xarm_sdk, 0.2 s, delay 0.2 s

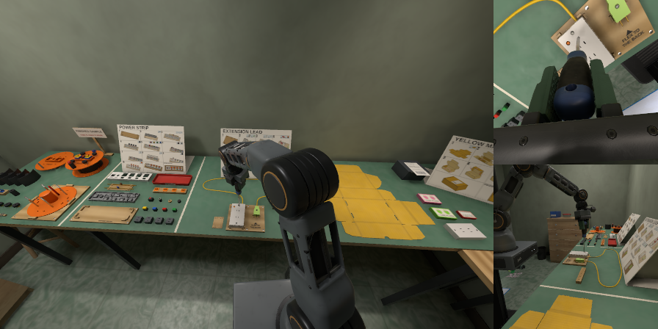R 515 171 211, 13 -10 -99, -61 -80 0, 31. Base. Camera 24 162 745, 75 -4 -66, -6 -100 0
arm.set_servo_cartesian([514.8, 170.9, 211.1, 179.8, -9.6, -37.3])
arm.set_gripper_position(283)
base.move(0.0, 0.0, 0.0)

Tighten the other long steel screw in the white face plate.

arm.set_servo_cartesian([524.7, 168.7, 211.6, 179.8, -9.7, -7.6])
arm.set_gripper_position(198)
